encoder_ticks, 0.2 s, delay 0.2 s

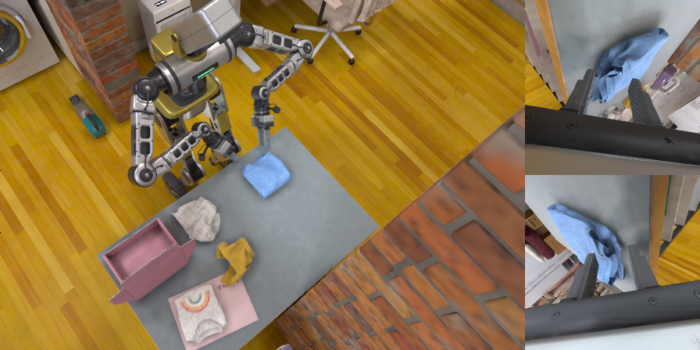R joints 58 40 -101 136 0 -75 10, 366 -39 37, 70 35 -62, -67 3 -74, 40. L joints 43 56 -79 140 7 -60 -9, 376 92 53, 67 -41 -61, 66 -3 75, 44. Torso joints 428. Base. Camera 925 -555 1546, -27 33 -90, 65 76 8
2714,2501,903,3600,2047,1190,2166,40,2536,2689,1147,3644,2131,1366,1943,44,428,0,0,2048

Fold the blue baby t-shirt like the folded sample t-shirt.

2682,2487,871,3593,1931,1146,2173,44,2481,2675,1111,3617,1959,1376,1991,44,429,0,0,2048
